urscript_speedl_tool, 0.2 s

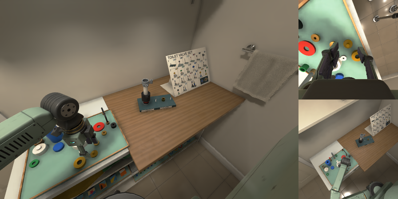R -255 472 239, 0 100 0, 6 0 -100, 53. Base. Camera 1342, 0 64 76, 100 0 0

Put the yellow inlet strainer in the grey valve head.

speedl(in_tool([0.000, -0.003, 0.022, 0.00, 0.00, 0.00]), a=5)
rq_move(192)
set_base([0.000, 0.000, 0.00])
